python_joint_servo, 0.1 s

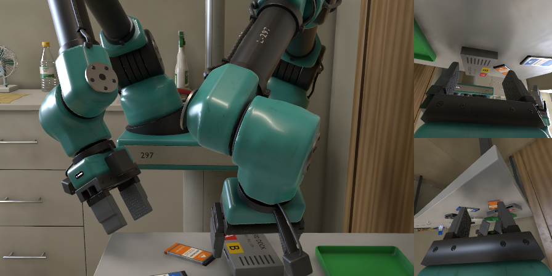R joints -3 46 107 43 15 -103, 602 -129 53, 27 50 -82, -88 47 -1, 54. L joints -14 69 62 -4 81 -149, 684 57 55, -49 -10 -86, 17 -98 2, 87. Camera 1297 6 345, -97 -2 -23, -2 100 1
right.servo_j([-0.047, 0.798, 1.862, 0.750, 0.259, -1.796])
right.gripper.move(0.054)
left.servo_j([-0.243, 1.202, 1.077, -0.078, 1.421, -2.603])
left.gripper.move(0.087)

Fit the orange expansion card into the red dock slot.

right.servo_j([-0.055, 0.801, 1.862, 0.754, 0.254, -1.792])
left.servo_j([-0.242, 1.202, 1.078, -0.078, 1.421, -2.602])
